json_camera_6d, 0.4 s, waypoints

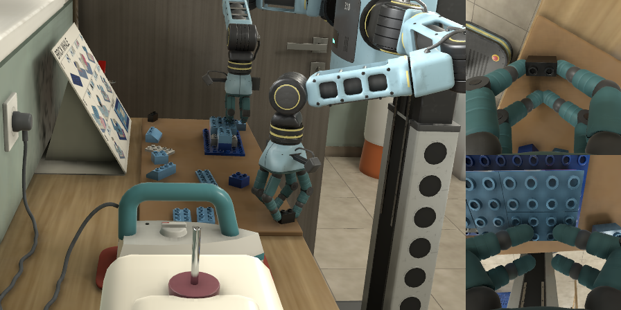R 8 -79 1703, -6 95 32, -7 -32 94, 16, tips 19 -16 109, 19 16 108, -19 16 109, -19 -16 109. L 86 100 1238, -6 95 32, -84 12 -53, 25, tips 19 18 130, 19 -23 131, -19 -5 126, -19 5 126. Base. Camera 506, 6 -95 -31
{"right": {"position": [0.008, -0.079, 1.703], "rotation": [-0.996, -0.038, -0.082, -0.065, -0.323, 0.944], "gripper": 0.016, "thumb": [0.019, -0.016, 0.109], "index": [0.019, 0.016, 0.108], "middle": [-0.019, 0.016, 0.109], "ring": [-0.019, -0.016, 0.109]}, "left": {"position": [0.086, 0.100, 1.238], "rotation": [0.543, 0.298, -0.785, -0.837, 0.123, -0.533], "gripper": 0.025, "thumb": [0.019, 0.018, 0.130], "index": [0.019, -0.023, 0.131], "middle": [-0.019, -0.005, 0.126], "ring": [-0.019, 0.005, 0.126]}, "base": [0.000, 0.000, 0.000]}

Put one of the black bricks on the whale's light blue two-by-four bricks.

{"right": {"position": [-0.043, -0.139, 1.728], "rotation": [-0.997, -0.070, 0.017, 0.039, -0.318, 0.947], "gripper": 0.018, "thumb": [0.019, -0.017, 0.109], "index": [0.019, 0.016, 0.109], "middle": [-0.019, 0.017, 0.109], "ring": [-0.019, -0.016, 0.109]}, "left": {"position": [0.086, 0.101, 1.239], "rotation": [0.543, 0.298, -0.785, -0.837, 0.123, -0.533], "gripper": 0.010, "thumb": [0.019, -0.008, 0.117], "index": [0.019, 0.018, 0.107], "middle": [-0.019, 0.018, 0.109], "ring": [-0.019, -0.019, 0.109]}, "base": [0.000, 0.000, 0.000]}
